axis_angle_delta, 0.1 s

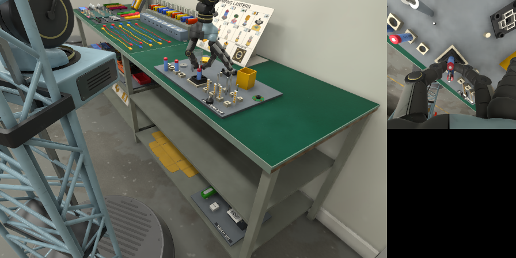R 617 -204 888, -2 4 -100, 18 -98 -5, 12, tips 0 -21 176, 30 126 155, 0 14 176, -30 126 155. Camera -335 -523 1288, 75 27 -60, 36 -93 2

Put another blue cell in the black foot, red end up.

position: 0.0 0.0 -0.1; gripper: 0.0; thumb: 0.0 0.3 -0.3; index: 0.0 0.0 -0.1; middle: 0.0 -0.5 -0.4; ring: 0.0 0.0 -0.1
